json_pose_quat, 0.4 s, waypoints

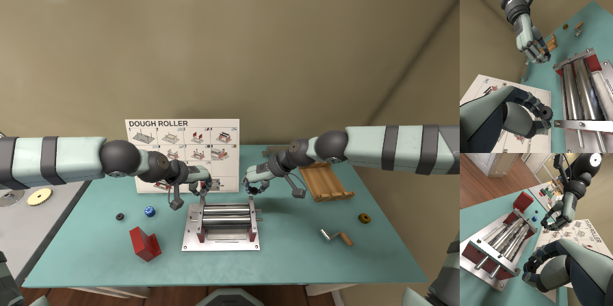R 425 -85 1014, 1 0 -100, 18 98 0, 17, tips 13 24 104, 20 54 106, 5 53 105, -9 36 47. L 426 81 1017, -1 0 -100, -63 77 1, 16, tips 13 -23 105, 20 -54 106, 5 -50 105, -8 -35 50. Base. Camera 135 -2 1481, 70 -1 -71, -2 -100 0
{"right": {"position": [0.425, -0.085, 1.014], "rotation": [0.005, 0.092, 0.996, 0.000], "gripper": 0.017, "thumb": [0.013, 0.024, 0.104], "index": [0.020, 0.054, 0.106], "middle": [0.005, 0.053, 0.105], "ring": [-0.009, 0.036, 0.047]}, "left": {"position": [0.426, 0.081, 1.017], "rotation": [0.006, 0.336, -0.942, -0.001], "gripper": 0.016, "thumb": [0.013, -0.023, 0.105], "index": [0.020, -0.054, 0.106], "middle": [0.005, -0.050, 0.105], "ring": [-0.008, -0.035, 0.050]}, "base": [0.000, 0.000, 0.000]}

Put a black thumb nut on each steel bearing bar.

{"right": {"position": [0.424, -0.079, 0.993], "rotation": [0.009, 0.092, 0.996, 0.005], "gripper": 0.001, "thumb": [0.014, 0.044, 0.097], "index": [0.018, 0.042, 0.102], "middle": [0.004, 0.043, 0.101]}, "left": {"position": [0.432, 0.089, 1.008], "rotation": [0.153, 0.338, -0.929, 0.014], "gripper": 0.001, "thumb": [0.014, -0.028, 0.104], "index": [0.019, -0.048, 0.104]}}
